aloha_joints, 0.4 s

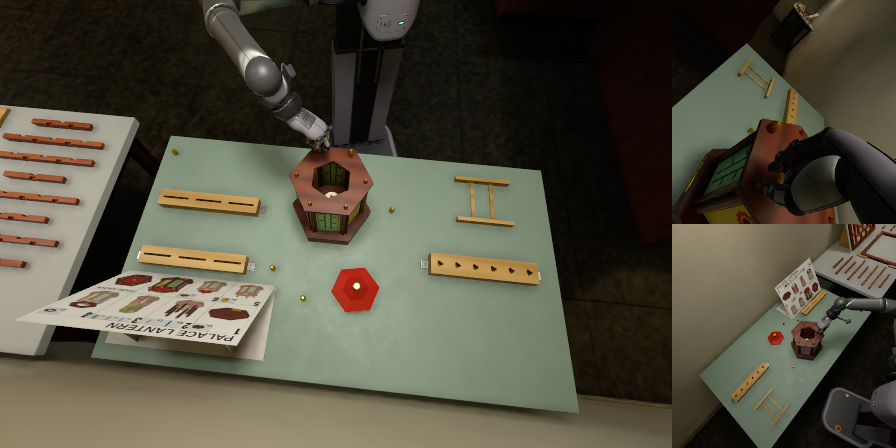R joints 106 84 79 107 -65 -62 -37, 454 -256 239, 1 2 -100, 57 82 3, 8, tips 13 30 104, 20 50 105, 5 50 105, -9 35 48. Torso joints 766. Base. Camera 902 -283 865, -35 6 -93, 15 99 1
[1.850, 1.463, 1.381, 1.871, -1.132, -1.085, -0.642, 0.09, 0.013, 0.030, 0.104, 0.020, 0.050, 0.105, 0.005, 0.050, 0.105, -0.009, 0.035, 0.048, 0.766, 0.000, 0.000, 0.000]

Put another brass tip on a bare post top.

[1.824, 1.486, 1.357, 1.879, -1.117, -1.039, -0.684, 0.00, 0.014, 0.043, 0.100, 0.018, 0.042, 0.102, 0.005, 0.044, 0.102, -0.009, 0.035, 0.047, 0.766, 0.000, 0.000, 0.000]
